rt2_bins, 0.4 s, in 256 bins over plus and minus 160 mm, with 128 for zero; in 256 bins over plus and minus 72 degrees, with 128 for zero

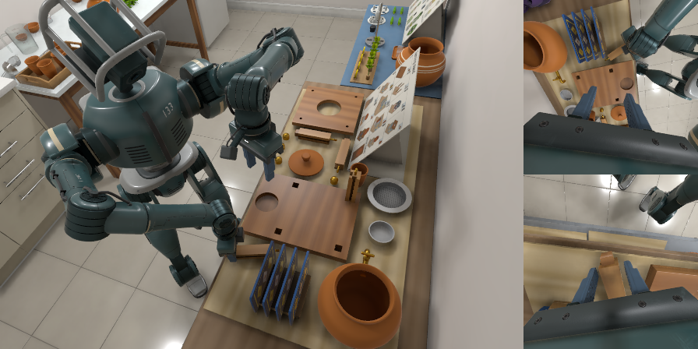R 408 14 40, 0 0 -100, -79 62 0, 46. L 460 122 391, 0 0 -100, -99 -11 0, 49. Base. Camera 869 -126 955, -54 33 -78, 61 78 -9

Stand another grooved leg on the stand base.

0 128 128 117 128 128 129 240 128 128 128 128 128 128 142 128 128 128
